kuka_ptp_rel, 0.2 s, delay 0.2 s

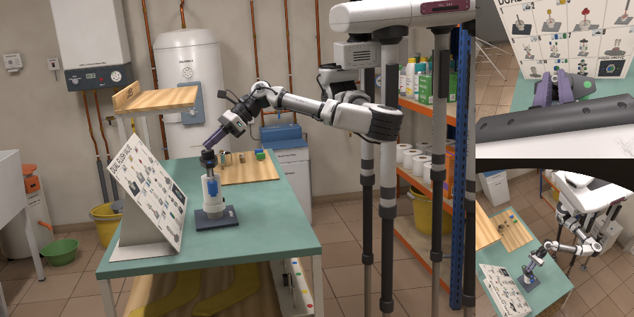R joints -104 84 77 137 128 67 -54, 674 255 249, 78 25 -57, 31 -95 0, 11. Torso joints 679. Base. Camera 483 1548 572, 8 -96 -28, -99 -5 -10

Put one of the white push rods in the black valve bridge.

GRIP(27.4)
